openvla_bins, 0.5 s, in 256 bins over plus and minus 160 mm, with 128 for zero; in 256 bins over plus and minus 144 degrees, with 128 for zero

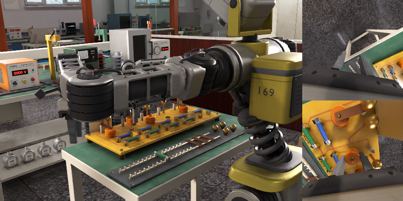R -80 74 1287, 4 96 27, -63 -18 75, 43. L -218 103 914, 3 96 26, 5 -27 96, 40. Base. Camera 483, -3 -96 -27

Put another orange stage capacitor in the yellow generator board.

128 140 131 128 128 128 76 128 128 128 128 128 128 94 128 128 128
